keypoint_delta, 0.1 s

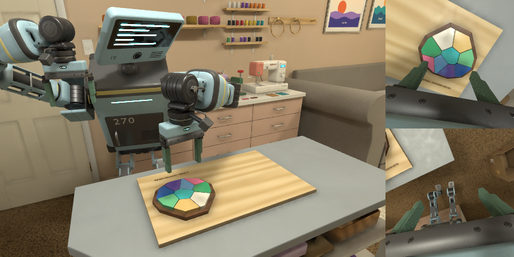R -386 160 703, 0 100 0, -98 0 -21, 110. L -35 307 550, 0 100 0, -84 0 -55, 85. Camera 1302, -1 35 94, 100 3 0

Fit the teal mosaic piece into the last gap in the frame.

done
